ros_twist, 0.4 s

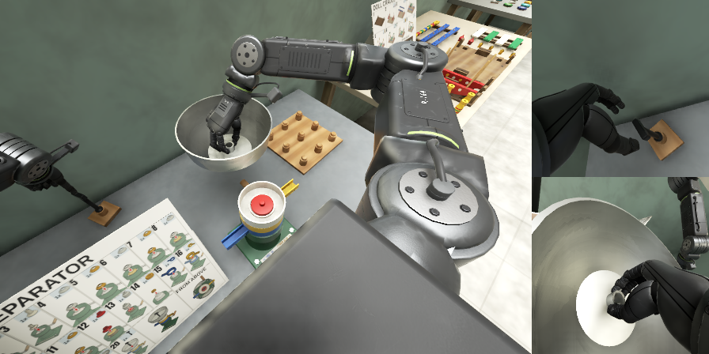R 441 -230 1017, 1 0 -100, -6 100 0, 16, tips 13 25 105, 21 53 105, 5 54 105, -9 36 47, -18 35 43. L 681 139 938, -1 0 -100, -93 -37 1, 52, tips 13 -8 105, 20 -72 105, 5 -72 106, -8 -34 55, -18 -33 50. Base. Head -42 55. Camera 109 -50 1409, 42 -38 -82, -67 -74 0

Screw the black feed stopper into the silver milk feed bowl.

right_twist: {linear: {x: -0.222, y: 0.049, z: 0.007}, angular: {x: 0.00, y: 0.00, z: 0.70}}
right_gripper: {position: 0.001}
right_thumb: {thumb_x: 0.000, thumb_y: 0.000, thumb_z: 0.000}
right_index: {index_x: 0.000, index_y: 0.000, index_z: 0.000}
right_middle: {middle_x: 0.000, middle_y: 0.000, middle_z: 0.000}
right_ring: {ring_x: 0.000, ring_y: 0.000, ring_z: 0.000}
right_little: {little_x: 0.000, little_y: 0.000, little_z: 0.000}
left_twist: {linear: {x: 0.004, y: 0.001, z: -0.033}, angular: {x: 0.00, y: -0.01, z: 0.15}}
left_gripper: {position: 0.052}
left_thumb: {thumb_x: 0.000, thumb_y: 0.000, thumb_z: 0.000}
left_index: {index_x: 0.000, index_y: 0.000, index_z: 0.000}
left_middle: {middle_x: 0.000, middle_y: 0.000, middle_z: 0.000}
left_ring: {ring_x: 0.000, ring_y: 0.000, ring_z: 0.000}
left_little: {little_x: 0.000, little_y: 0.000, little_z: 0.000}
cmd_vel: {linear: {x: 0.000, y: 0.000}, angular: {z: 0.000}}
head: {pan: 0.00, tilt: 0.00}
